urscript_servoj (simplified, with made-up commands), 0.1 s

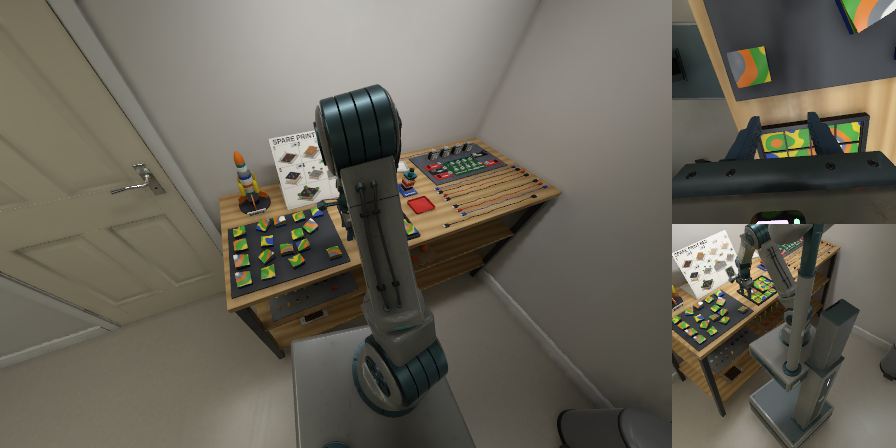R joints -19 29 -23 118 19 36 68, 498 -4 85, 0 0 -100, 100 8 0, 55. Torso joints 566. Base. Camera 0 135 715, 64 -13 -75, -19 -98 0
servoj([-0.3263, 0.5114, -0.4049, 2.0654, 0.3317, 0.6217, 1.1855])
rq_move(127)
set_torso([0.566])
set_base([0.000, 0.000, 0.0000])

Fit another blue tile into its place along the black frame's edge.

servoj([-0.3384, 0.4929, -0.2861, 2.0959, 0.2412, 0.5868, 0.9350])
set_base([0.000, 0.000, -0.0003])
